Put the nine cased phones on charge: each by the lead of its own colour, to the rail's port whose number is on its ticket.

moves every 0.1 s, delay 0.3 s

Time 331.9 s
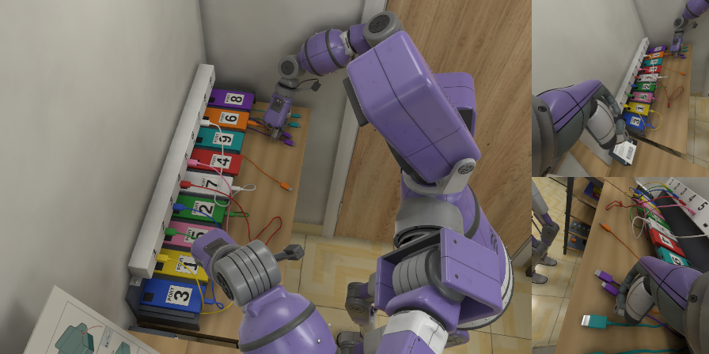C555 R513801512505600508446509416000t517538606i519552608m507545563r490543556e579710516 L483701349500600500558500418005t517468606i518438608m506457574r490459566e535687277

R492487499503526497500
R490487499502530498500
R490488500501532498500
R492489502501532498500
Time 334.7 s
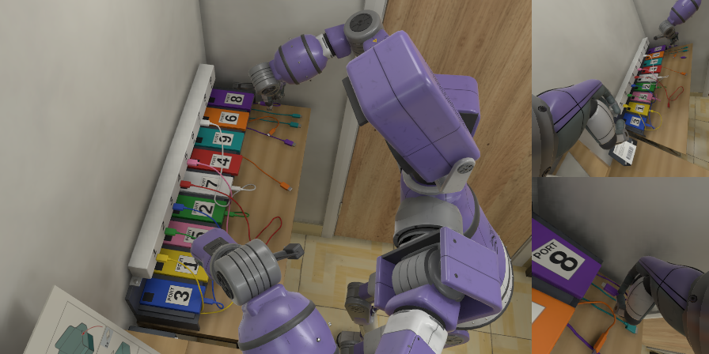C555 R506790530508599492525506597000t517537607i519552608m507545563r490543556e565707514 L483701350500600500558500418005t517468606i518438608m506457574r490459566e535687277

hold
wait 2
R499500500501500500500
R497500500
R496500499502500499500
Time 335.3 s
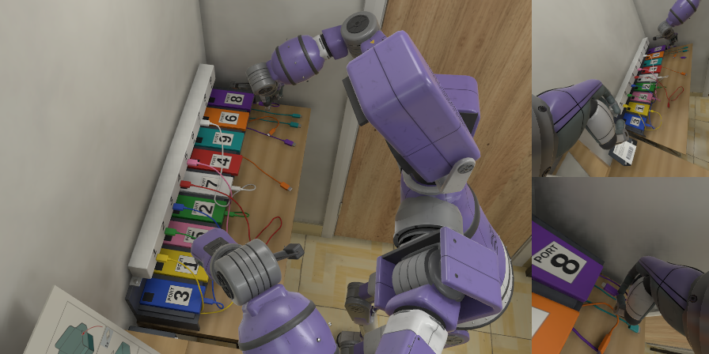C555 R506790530508599492527506596000t517537607i519552608m507545563r490543556e563708513 L483701350500600500558500418005t517468606i518438608m506457574r490459566e535687277

R496499499
R496499498502500500500
R496499499502500500500
R496500499
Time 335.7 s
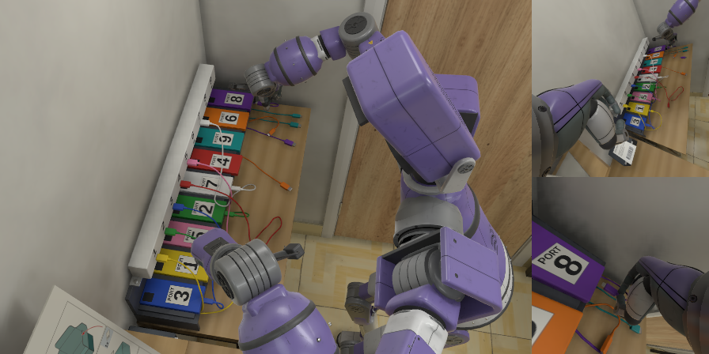C555 R504790530509599494527503596000t517537607i519552608m507545563r490543556e561708512 L483701350500600500558500418005t517468606i518438608m506457574r490459566e535687277

R497500500
R497499499
R498497499
R499496498
